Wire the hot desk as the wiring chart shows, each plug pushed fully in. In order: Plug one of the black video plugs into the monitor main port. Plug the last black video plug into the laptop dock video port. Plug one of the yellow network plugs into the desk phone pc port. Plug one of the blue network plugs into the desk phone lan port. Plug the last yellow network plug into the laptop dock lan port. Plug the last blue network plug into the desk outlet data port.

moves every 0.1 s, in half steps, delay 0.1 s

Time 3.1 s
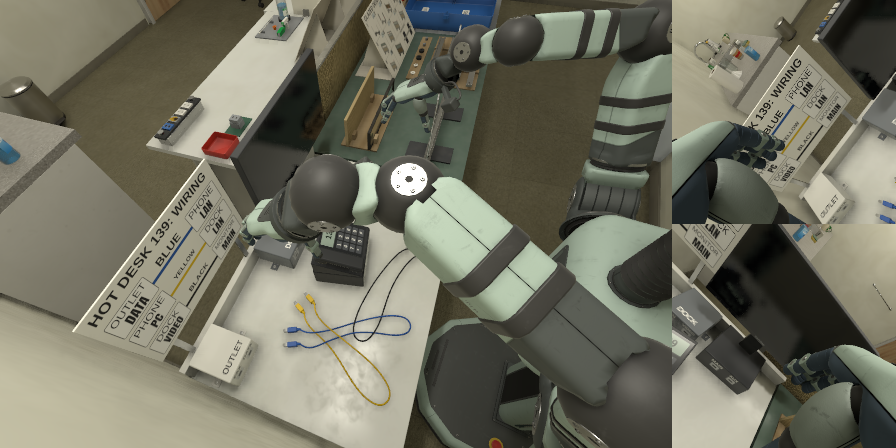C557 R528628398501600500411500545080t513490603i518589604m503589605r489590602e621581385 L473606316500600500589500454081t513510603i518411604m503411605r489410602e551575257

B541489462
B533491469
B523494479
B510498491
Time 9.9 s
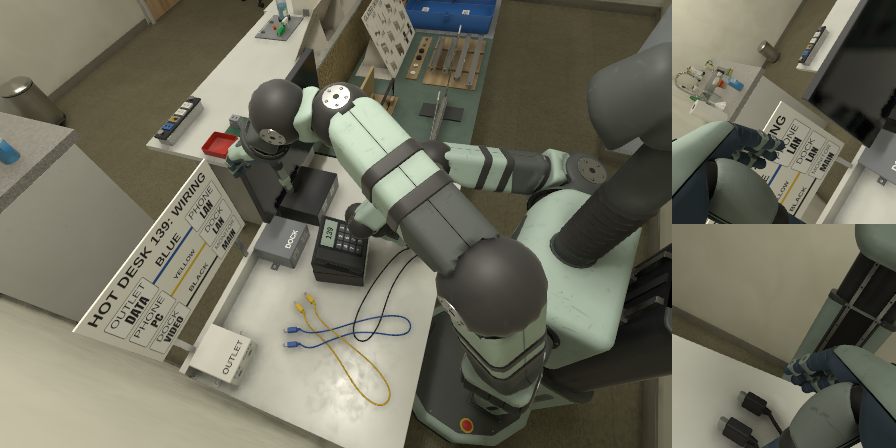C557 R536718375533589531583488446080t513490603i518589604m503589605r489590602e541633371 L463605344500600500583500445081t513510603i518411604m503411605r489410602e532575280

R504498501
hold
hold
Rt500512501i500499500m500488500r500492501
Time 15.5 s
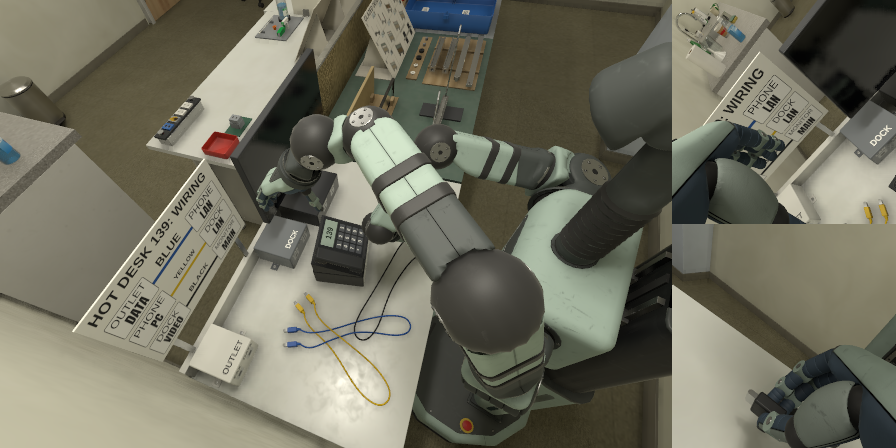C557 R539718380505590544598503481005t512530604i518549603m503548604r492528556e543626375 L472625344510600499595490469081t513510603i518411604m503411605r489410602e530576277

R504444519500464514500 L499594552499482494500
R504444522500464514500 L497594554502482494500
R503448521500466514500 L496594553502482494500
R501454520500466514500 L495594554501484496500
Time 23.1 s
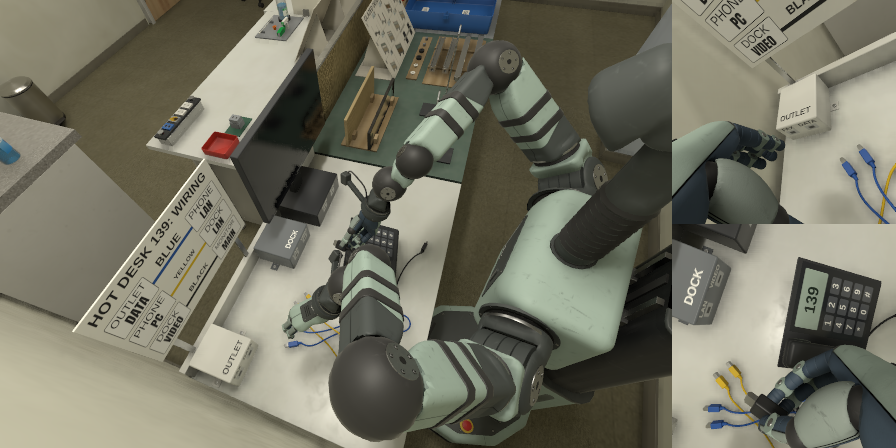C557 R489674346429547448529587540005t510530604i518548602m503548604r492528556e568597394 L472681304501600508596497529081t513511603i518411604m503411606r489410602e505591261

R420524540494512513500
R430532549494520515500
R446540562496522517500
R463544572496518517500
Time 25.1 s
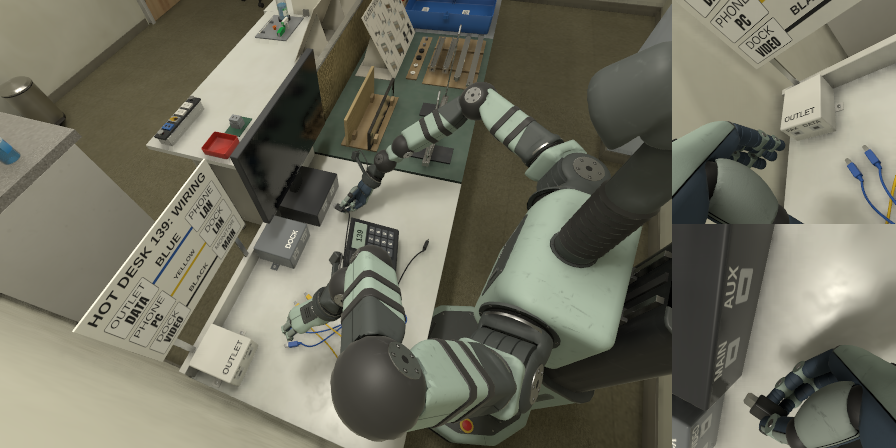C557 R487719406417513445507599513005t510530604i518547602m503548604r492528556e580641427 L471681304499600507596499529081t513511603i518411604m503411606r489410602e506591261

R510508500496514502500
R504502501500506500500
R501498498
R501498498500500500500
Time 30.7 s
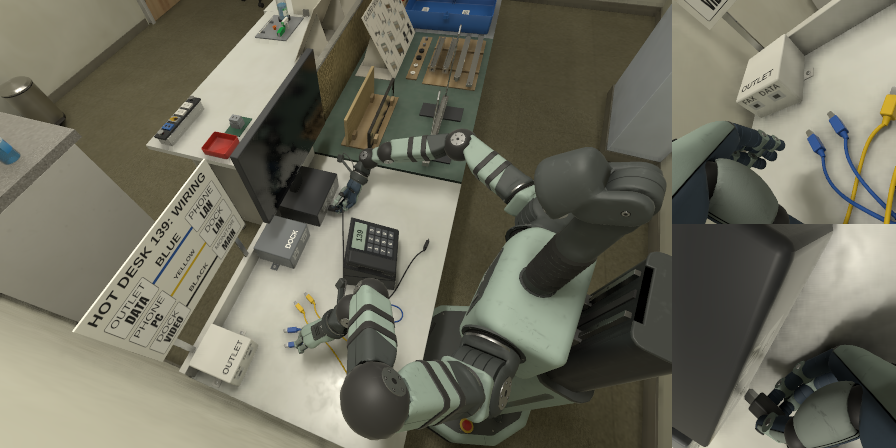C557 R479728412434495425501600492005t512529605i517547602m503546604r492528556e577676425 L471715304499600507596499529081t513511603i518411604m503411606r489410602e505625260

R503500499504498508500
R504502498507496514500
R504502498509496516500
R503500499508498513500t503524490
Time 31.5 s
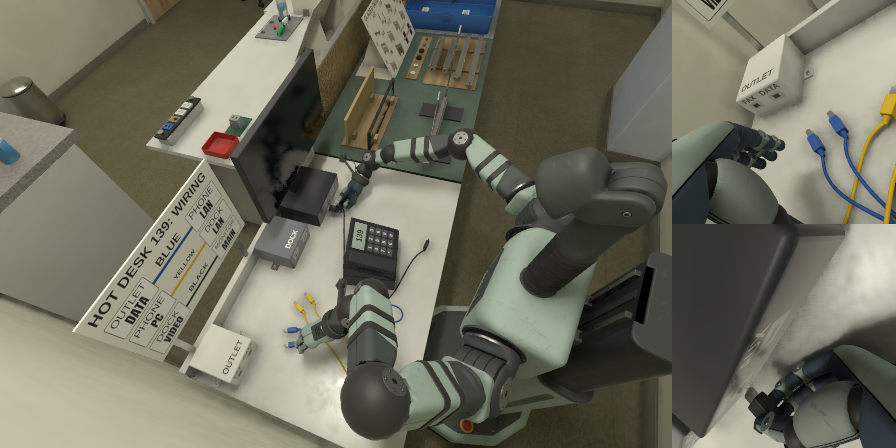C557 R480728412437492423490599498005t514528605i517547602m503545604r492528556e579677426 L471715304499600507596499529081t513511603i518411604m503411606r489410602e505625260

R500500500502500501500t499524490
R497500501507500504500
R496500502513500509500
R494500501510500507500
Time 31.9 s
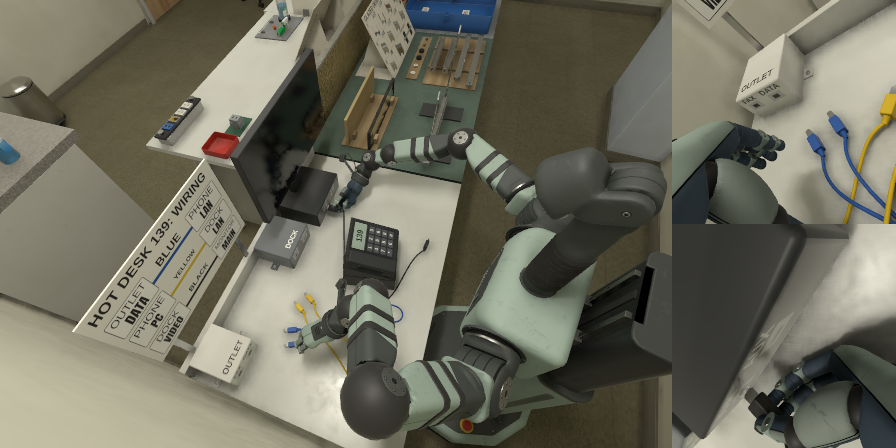C557 R479728412437493423488599502005t513528605i517547602m503545604r492528556e579677426 L471715304499600507596499529081t513511603i518411604m503411606r489410602e505625260

R493500503
R493500503
R494500501
R494500501
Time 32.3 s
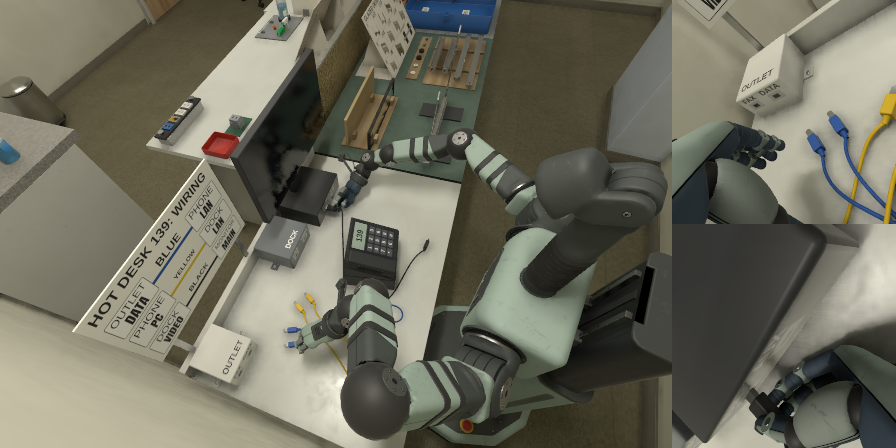C557 R478728412437495423486599505005t513528605i517547602m503545604r492528556e578676426 L471715304499600507596499529081t513511603i518411604m503411606r489410602e505625260

hold
hold
R492500504500500500500
R487498505498500499500
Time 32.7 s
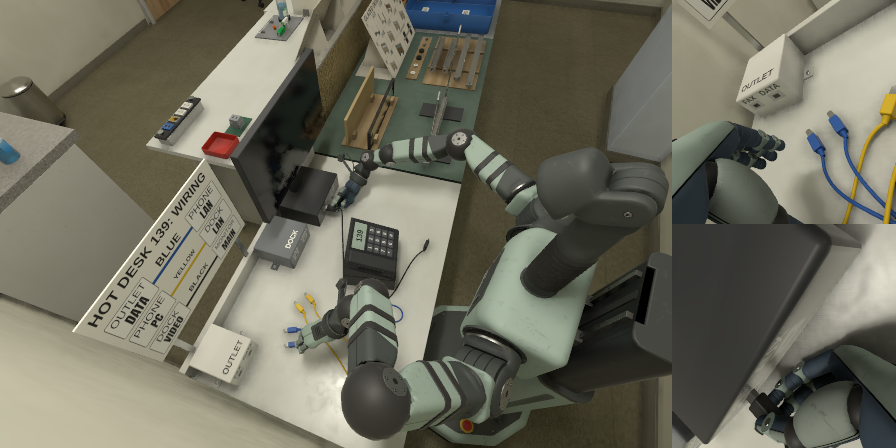C557 R478728413437495422486599505005t513528605i517547602m503545604r492528556e577676425 L472715304499600507596499529081t513511603i518411604m503411606r489410602e505625260

R484498506500504500500
R482498505501508503500
R482496505499508497500t505524490
R482492505497506491500t506524491
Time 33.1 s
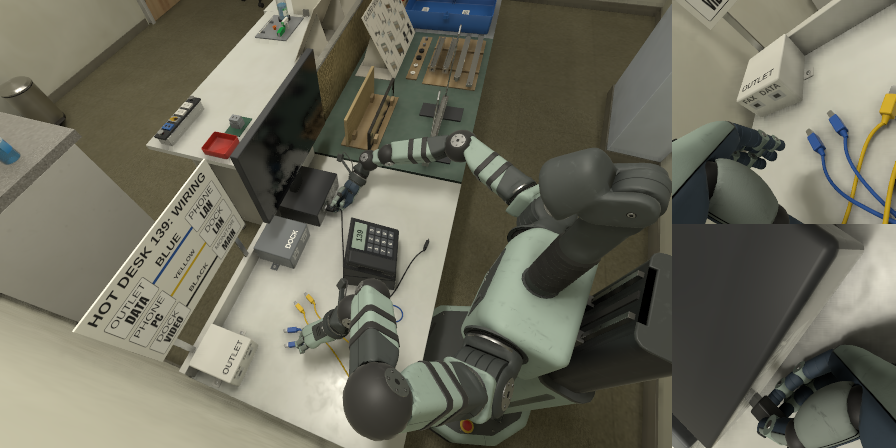C557 R477728413436496424488599505005t510528605i517547602m503545604r492528556e576677425 L472715304499600507596499529081t513511603i518411604m503411606r489410602e505626261

R482490509496496492500t508524491
R484490513497488498500t509523491
R491494510502486508500
R492496509506492516500t508523491
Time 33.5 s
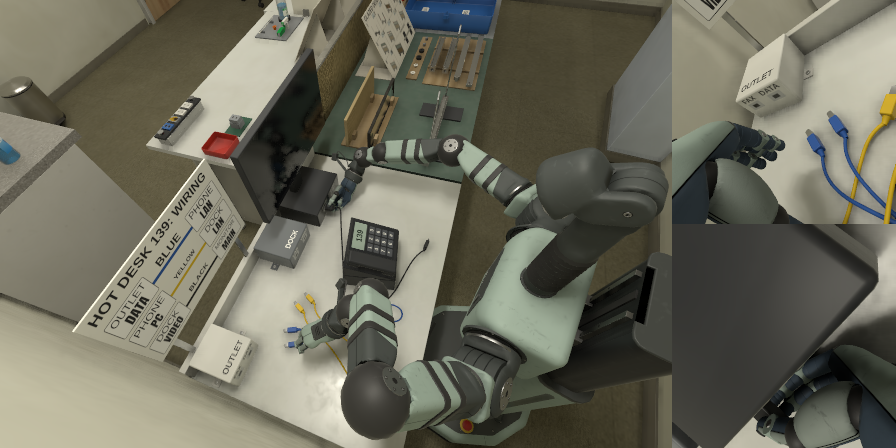C557 R475728414440497420493600502005t511528605i517547602m503545604r492528556e571678422 L471715304499600507596499529081t513511603i518411604m503411606r489410602e505626261

R491500506506502516500
R491502503505512513500t506523491
R491500499501516506500
R489498498497516498500
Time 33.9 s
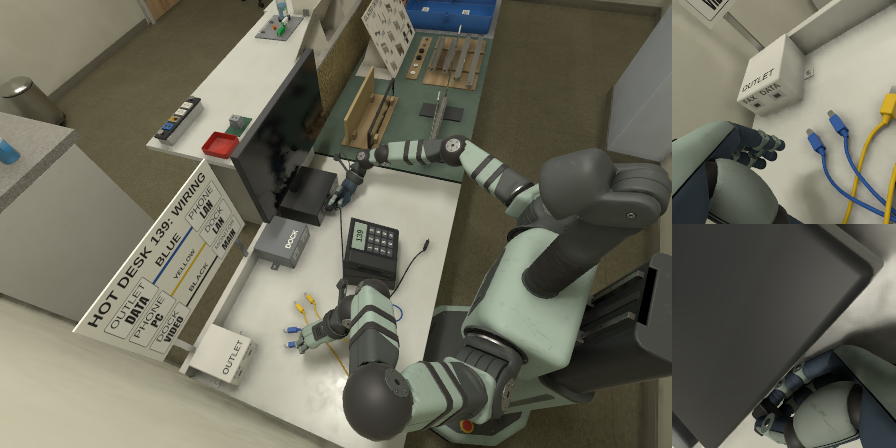C557 R475728414439495421485599506005t512528605i517547602m503544604r492528556e572679423 L472715304499600507596499529081t513511603i518411604m503411606r489410602e505625260

R490494500494508494500t504524490
R492492502496498492500
R499494502498496499500
R504496501502498508500
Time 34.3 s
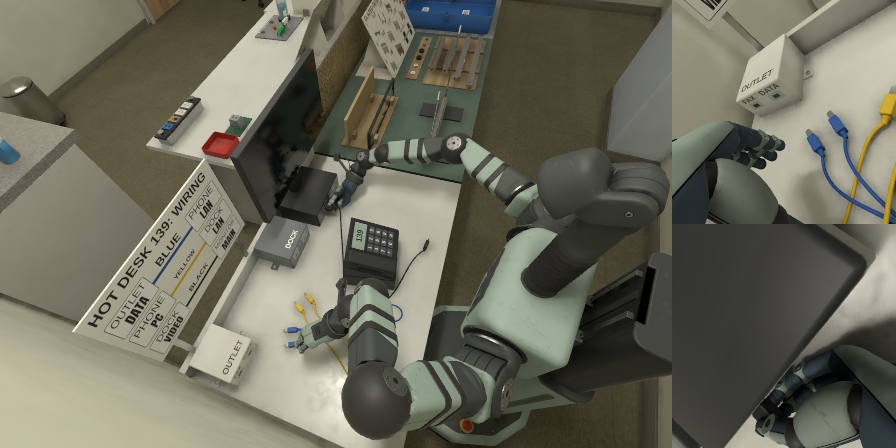C557 R475728413437497422490599504005t511528605i517547602m503544604r492528556e573678423 L471715304499600507596499529081t513511603i518411604m503411606r489410602e505626261

R508496498
R511496495501502506500
hold
hold
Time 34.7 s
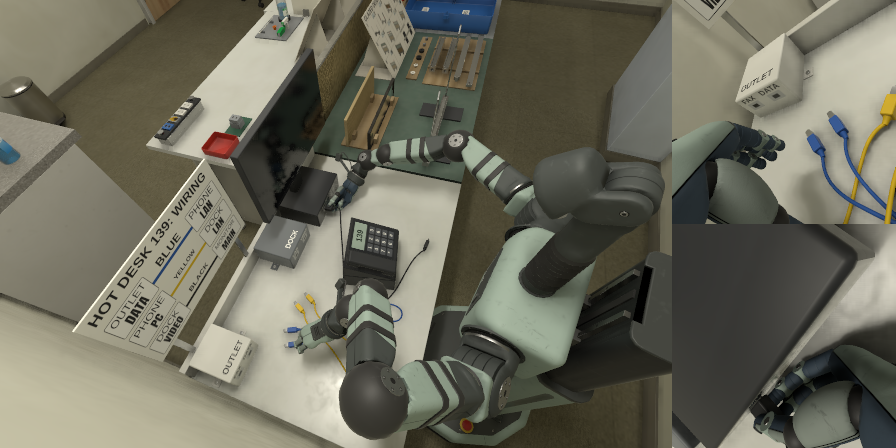C557 R476728413437495423486599506005t514528605i518547602m503544604r492528556e576677425 L471715304500600507596499529081t513511603i518411604m503411606r489410602e505625260

R507496497
hold
Rt498505498i500502499m500505500
Rt495494499i499507499m500508499
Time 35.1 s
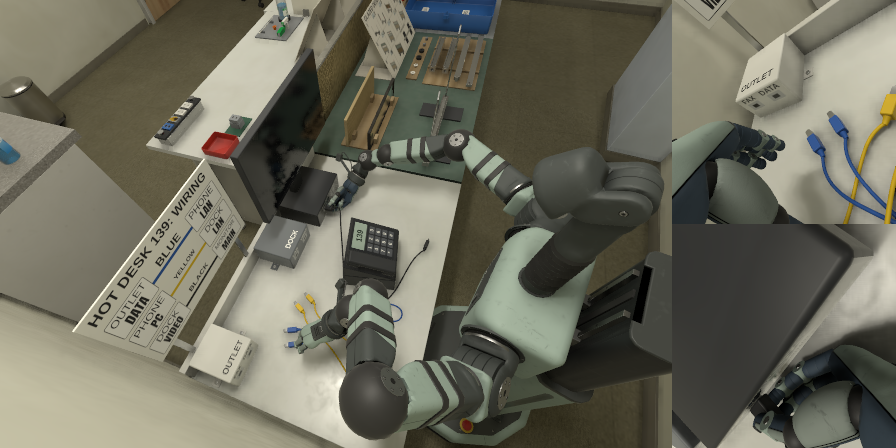C557 R476728413437495423485599505005t515528605i518548602m503544604r492528556e576677425 L471715304499600507596499529081t513511603i518411604m503411606r489410602e505625260

Rt494491499i498507499m501508499
Rt493489499i498507499m501508499
Rt500498501i499508499m501508499
Rt503503501i501510500m501508499
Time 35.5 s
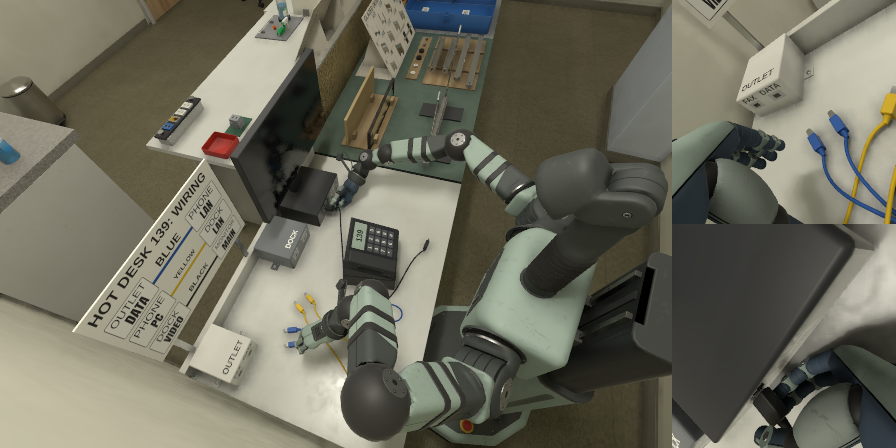C557 R476726412437494423485599505019t509521604i516556601m504550603r492528556e576676425 L472715304499600507596499529081t513511603i518411604m503411606r489410602e505625260

Rt504505501i501508501m500508499
Rt503504500i501504501m499510500
Rm498512502
Rm497514503
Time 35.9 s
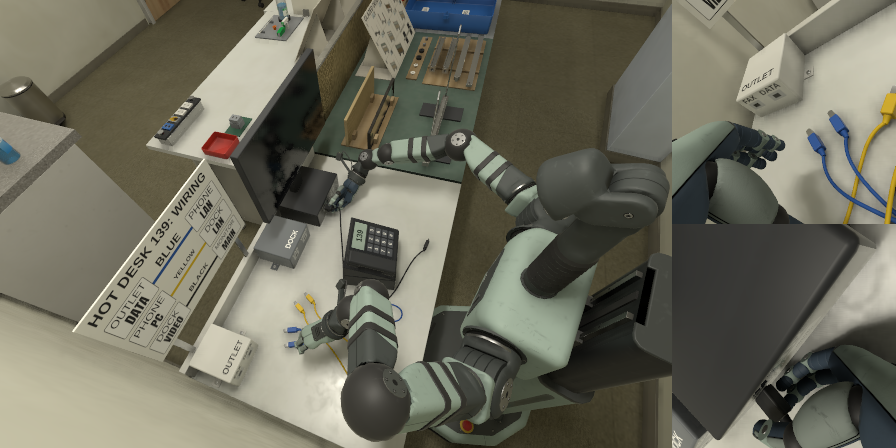C557 R476726412437494423485599505022t512525605i517565602m504553602r492528556e576676425 L471715304499600507596499529081t513511603i518411604m503411606r489410602e505625260

Rm496515504
Rm497515504
Rm498515503
Rm500513501
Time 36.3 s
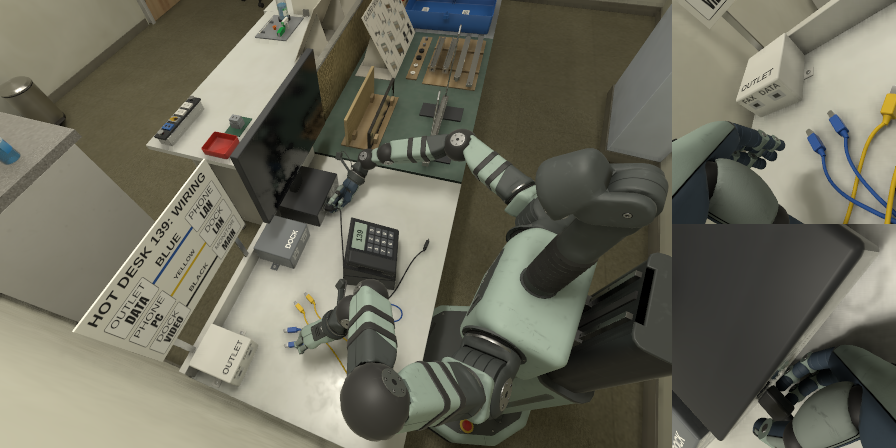C557 R476725412437494423484599506024t513525605i517565602m502558606r492528556e576676425 L471715304499600507596499529081t513511603i518411604m503411606r489410602e505625260

Rm502509499
R511512502502504494500m503508498
R511508502504510491500m503507498
R511502502506514487500m502507498
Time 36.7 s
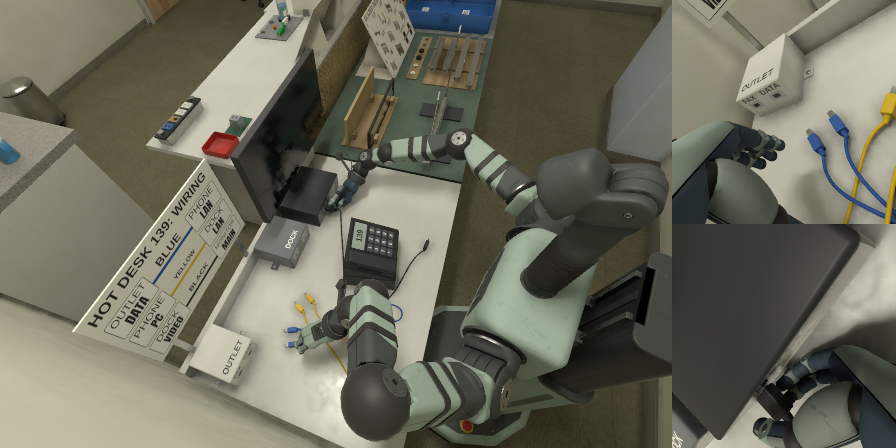C557 R476725412436497424486599507023t513525605i517565602m504558605r492528556e576675425 L471715304499600507596499529081t513511603i518411604m503411606r489410602e505625260

R511498498507514486500m500508498
R509496497506512487500m497510499
R509496497506510492500m494512501
R507500497503506495500m494510502
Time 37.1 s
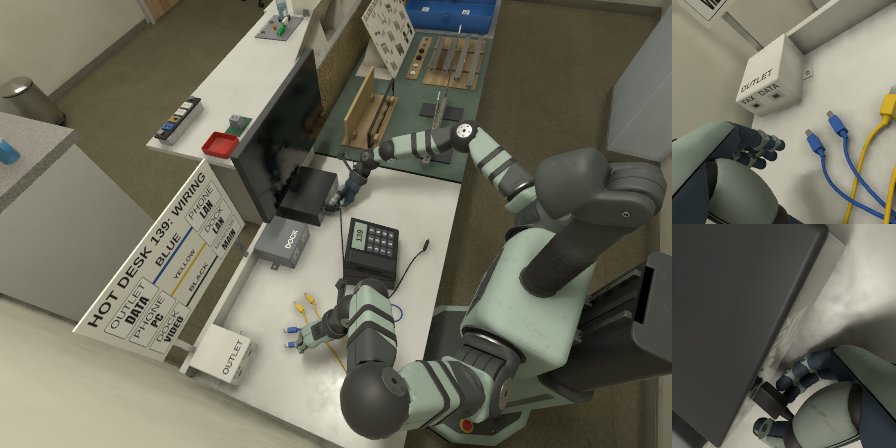C557 R477725412429506430496599513027t513525605i517565602m504564602r492528556e579669426 L471715304499600507596499529081t513511603i518411604m503411606r489410602e505625260

Rm494504502
Rm497497502
R504502498m501493502
Rt500506500i501493502m503500502
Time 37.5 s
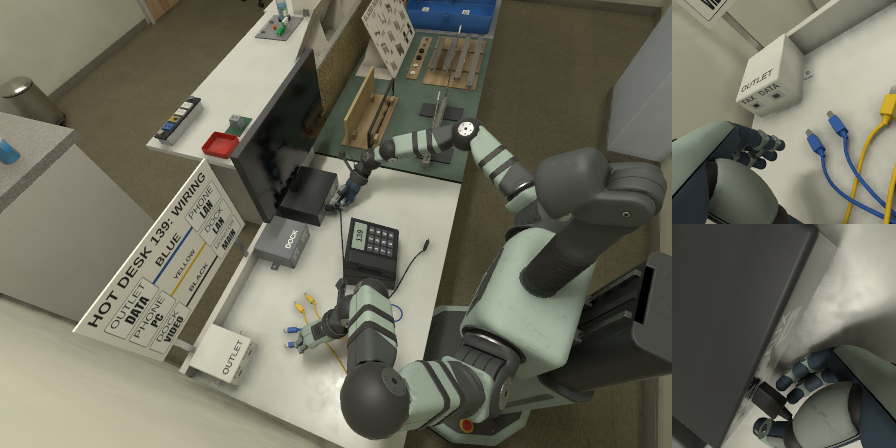C557 R477725412428508431497599514028t513525605i517565602m498567605r492528556e579667426 L471715304499600507596499529081t513511603i518411604m503411606r489410602e505625260

Rt502517496i502493502m504498500
Ri502493501m503489499
Ri500493501
Rt501507498i500493501m501489499
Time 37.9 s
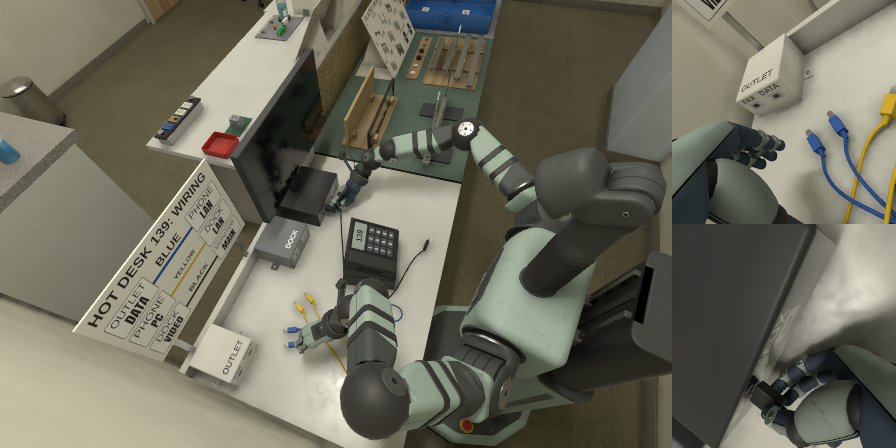C557 R478725412428508431497599514011t514538602i519560604m503563606r492528556e579667426 L471715304499600507596499529081t513511603i518411604m503411606r489410602e505625260

Rt501509497m500489498
Rt501513495i500492501m500488497
Rt501517492i500491500
Rt501520489i499491499
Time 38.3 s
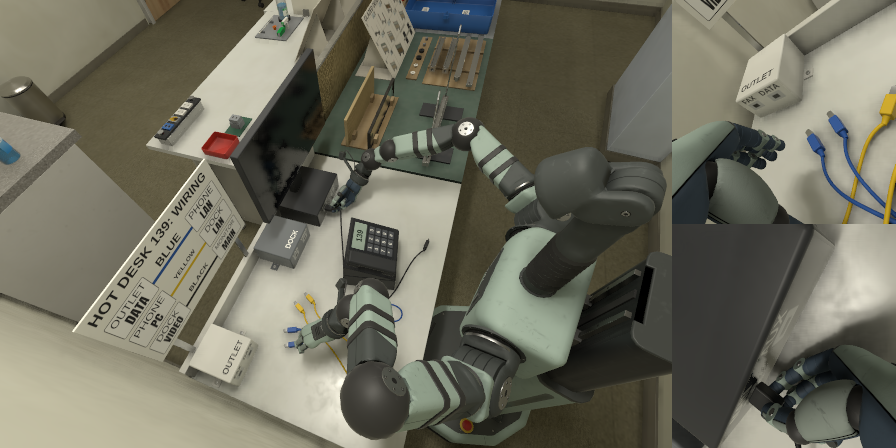C557 R478725412428508431498599514005t515538603i519558607m502555607r492528556e579667426 L471715304499600507596499529081t513511603i518411604m503411606r489410602e505625260

Rt501522488m501491497
Rt501522487
hold
hold
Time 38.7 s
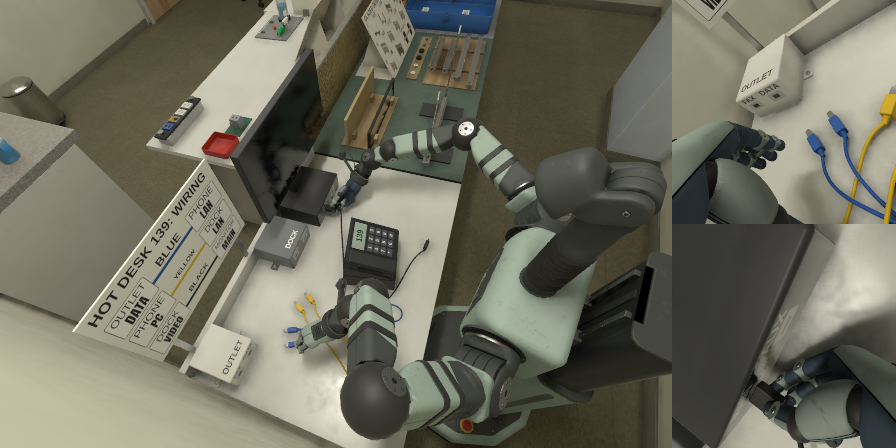C557 R478725412428508431498599514004t514541602i519559607m502556607r492528556e579667426 L471715304499600507596499529081t513511603i518411604m503411606r489410602e505625260

R494498501498500499500
R491498503
R489498502500502500500t501502498
R488498499501506503500t504503498
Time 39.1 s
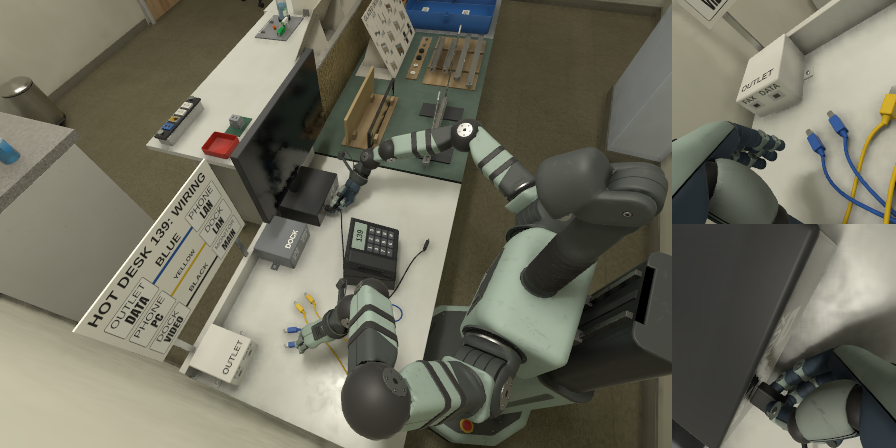C557 R477725412428509431499599513004t512541602i519560607m502557608r492528556e578668425 L472715304499600507596499529081t513511603i518411604m503411606r489410602e505625260

R488494499498508496500t506505496
R488486499497506491500t507511494
R488484504497496491500t507517492
R489486509498486496500t506521490
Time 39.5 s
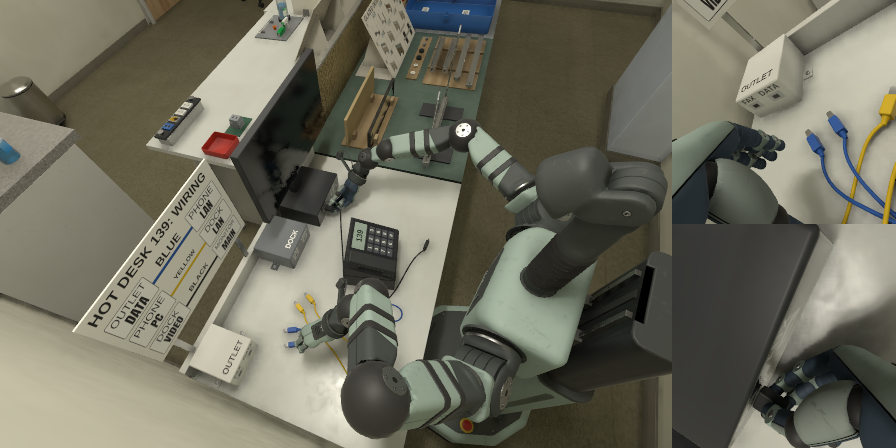C557 R476725412427512433505599512005t515538602i519557607m502555607r492528556e577667424 L471715304499600507596499529081t513511603i518411604m503411606r489410602e505625260

R491492510501486506500
R493498510504490515500
R493504507505500518500t498503498
R493504503504510515500t497505497
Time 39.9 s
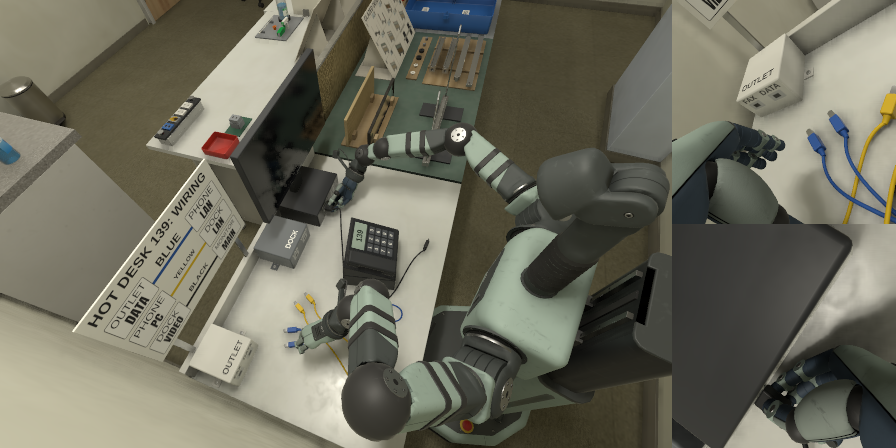C557 R476725413433509426500599513004t516541602i518559607m502557608r492528556e574669423 L472715304499600507596499529081t513511603i518411604m503411606r489410602e505625260

R492500497503516507500t497508496
R494494494498516499500t500513494
R493488496497506493500t503518492
R494488498497498493500t505522490
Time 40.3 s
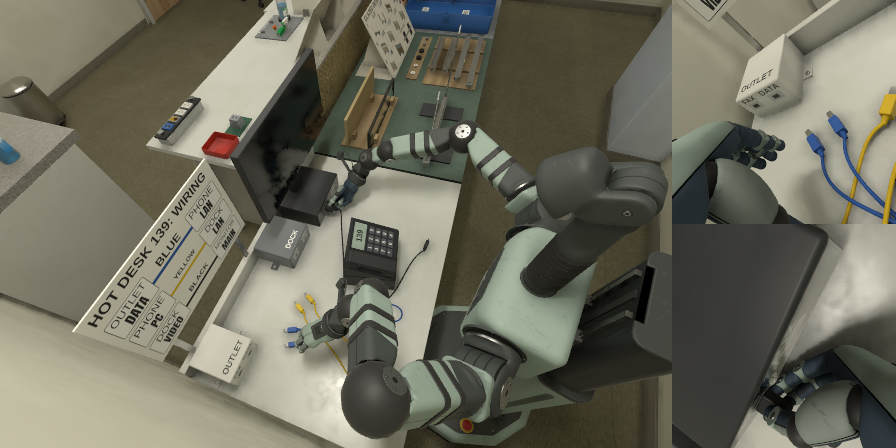C557 R476726413426508433499599513005t512538602i518557607m502555607r492528556e577669425 L472715304499600507596499529081t513511603i518411604m503411606r489410602e505625260

R501492498500496500500
R508496496503498507500
R512498493
R513496492499500504500
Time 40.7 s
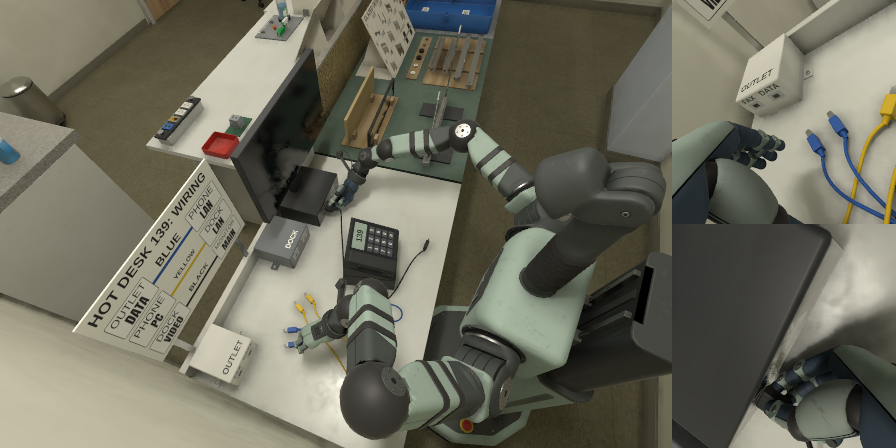C557 R476725413428509431499599514004t515542602i519560607m502558608r492528556e577668425 L471715304499600507596499529081t513511603i518411604m503411606r489410602e505625260

R512496493
hold
hold
hold
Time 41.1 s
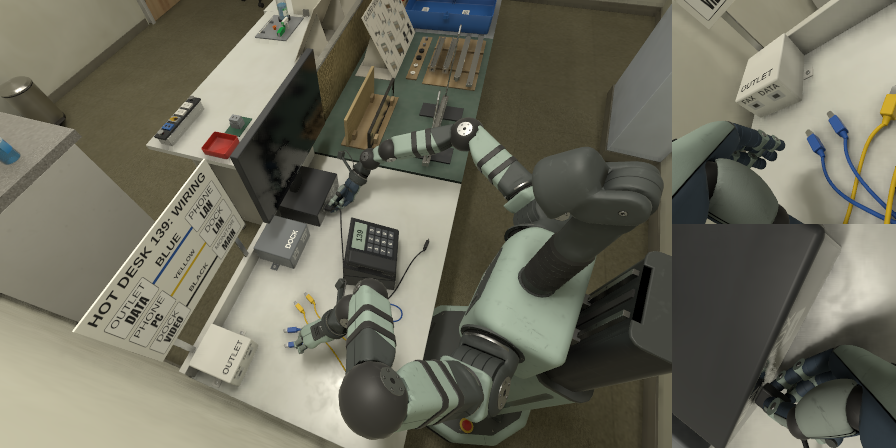C557 R477725412427507432497599514004t516542602i520561608m503558608r492528556e579667426 L471715304499600507596499529081t513511603i518411604m503411606r489410602e505625260

Rt498492502i498502499m500504500
Rt496480503i495507498m500507500
Rt496481502i495507498m500510500
R504500498500500500500t497485501i497507498m500505500
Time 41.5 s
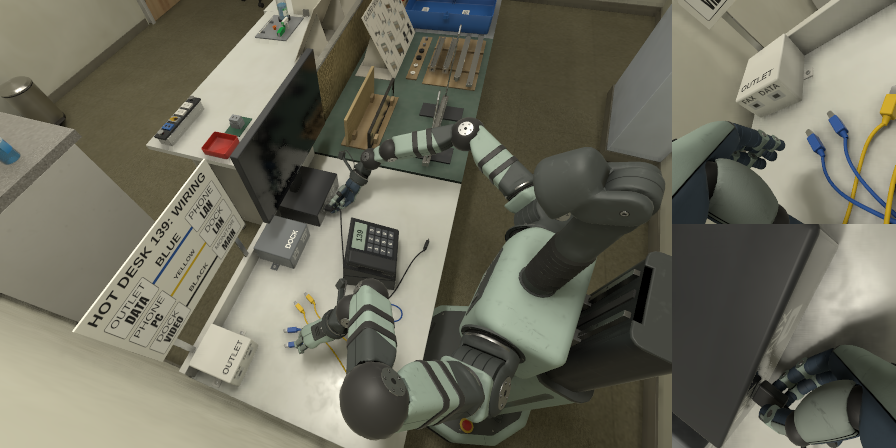C557 R477724412428507431497599513019t514531604i516565606m503562608r492528556e579667426 L471715304499600507596499529081t513511603i518411604m503411606r489410602e505625260

Rt499497500i501499499m500500499
Rt500502500i503497500m500498498
Ri503496500m501498498
R503498499
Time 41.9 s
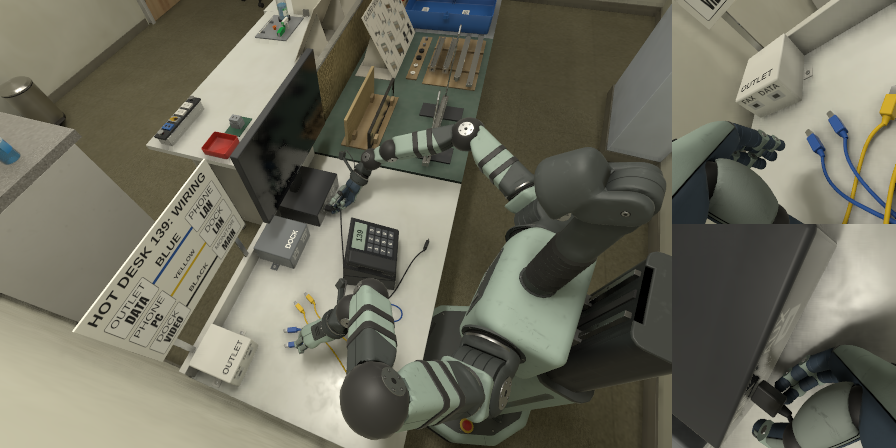C557 R477725412428507431497599513027t513525604i517566605m503564607r492528556e580667426 L471715304499600507596499529081t513511603i518411604m503411606r489410602e505625260

hold
hold
R519494518m500501499 L507478507
R535486534 L513456516502502501500
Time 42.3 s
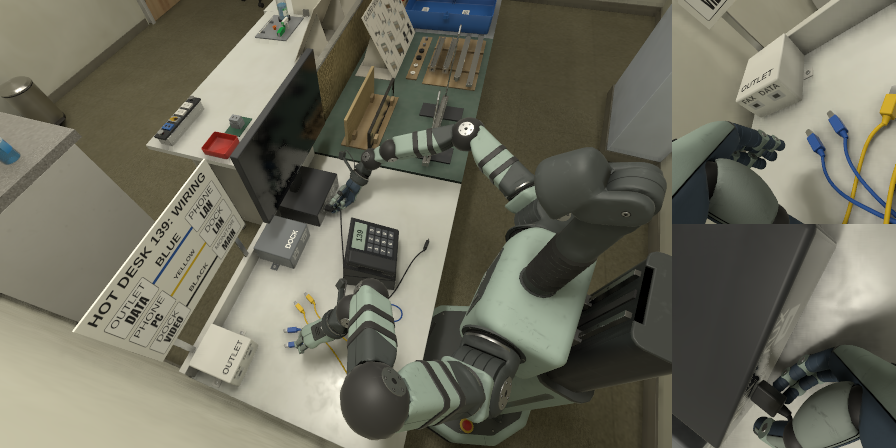C557 R478725412428507431497599513025t513526604i518565605m504564606r492528556e580667426 L471715304500600507596498529081t513511603i518411604m503411606r489410602e505625260

R543454529 L521436529506508506500
R539422510 L526428540509516508500
R536404490 L530430549512520508500
R533402476 L530440552511518505500
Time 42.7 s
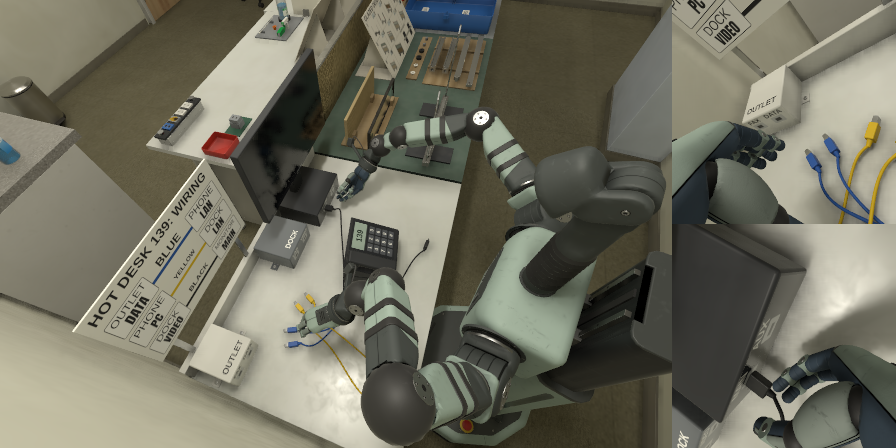C557 R486713417427507432497599513026t513526604i518565605m504565605r492528556e588662428 L476701312496599511598502521081t513511603i518411604m503411606r489410602e512620259

R528406469 L525458548509514504500
R528408466 L520476538507510504500
R530408462 L513488521503506502500
R531408458 L506496506
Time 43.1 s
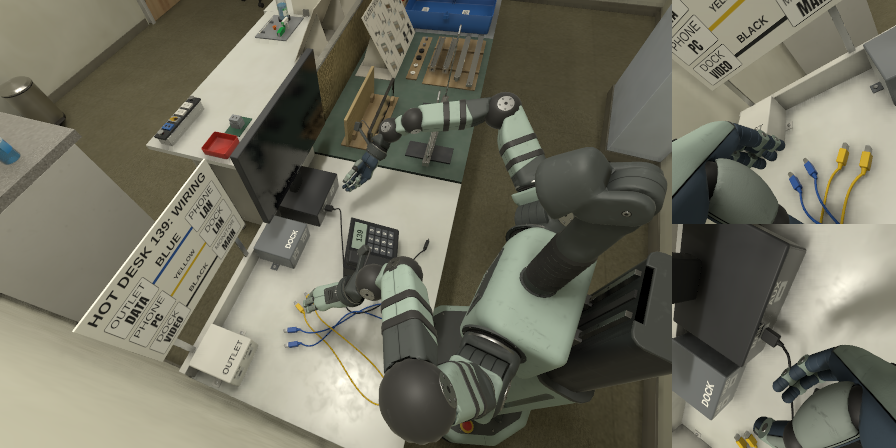C557 R492693411427508432497599514026t513526604i518565605m504565605r492528556e598651428 L481693321494598517599504512081t513511603i518411604m503411606r489410602e517616259

R530410455
R530410452
R531412454
R532412452
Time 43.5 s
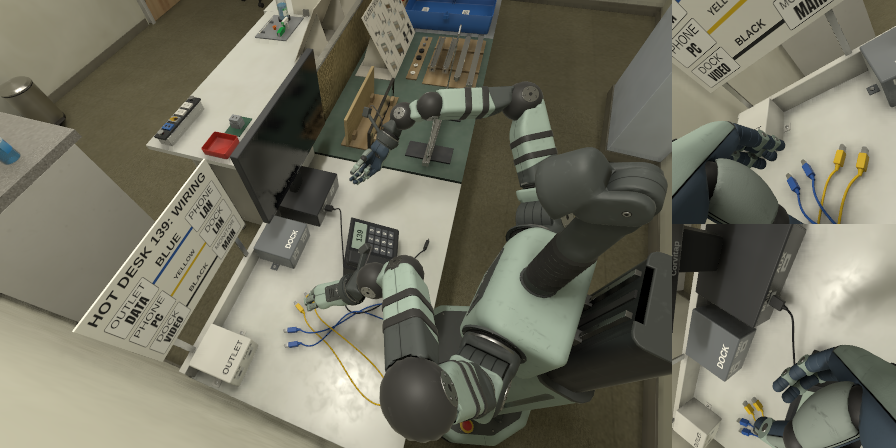C557 R499674402427508432498599514026t513526604i518565605m504565605r492528556e606642425 L481693322494598518599504512081t513511603i518411604m503411606r489410602e518616260

R532414452
R534414450
R533416448499500497500
R533414448
